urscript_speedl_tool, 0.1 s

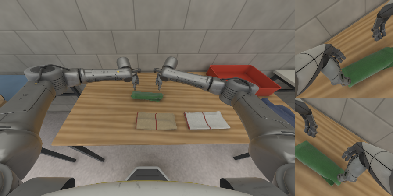R 88 530 590, -13 97 -22, -6 22 97, 56, tips 13 15 134, 25 88 135, 7 87 136, -11 87 132. L -90 530 594, 13 97 -21, -7 -20 -98, 66, tips 12 -10 134, 25 -93 136, 6 -90 135, -11 -91 131. Base. Head 0 49. Camera 644, 0 75 66, 100 0 0

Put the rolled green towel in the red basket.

speedl(in_tool([-0.022, 0.031, 0.105, -0.10, -0.01, -0.05]), a=5) # right
rq_move(131) # right
set_thumb([-0.005, 0.033, 0.000]) # right
set_index([0.000, -0.011, 0.000]) # right
set_middle([0.000, -0.011, 0.000]) # right
set_ring([0.000, -0.023, 0.000]) # right
speedl(in_tool([-0.024, -0.035, 0.107, 0.16, -0.04, 0.05]), a=5) # left
rq_move(101) # left
set_thumb([0.000, 0.000, 0.000]) # left
set_index([0.000, 0.015, 0.000]) # left
set_middle([0.000, 0.000, 0.000]) # left
set_ring([0.000, 0.000, 0.000]) # left
set_base([0.000, 0.000, 0.00])
set_head([0.00, 0.00])
